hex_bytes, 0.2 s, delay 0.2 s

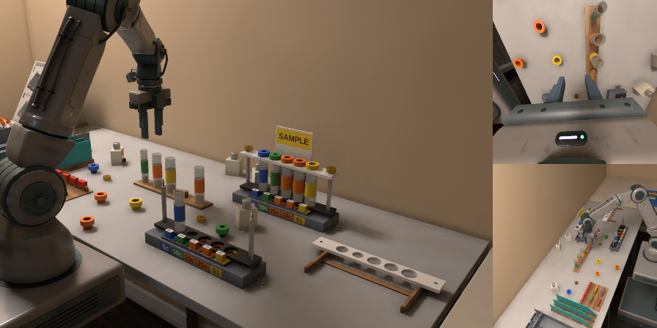R -259 371 1299, -1 100 -1, 62 1 78, 38. Base. Camera 582, 1 33 94, 100 -2 0

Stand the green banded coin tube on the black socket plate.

A13921912800800800A69800800800
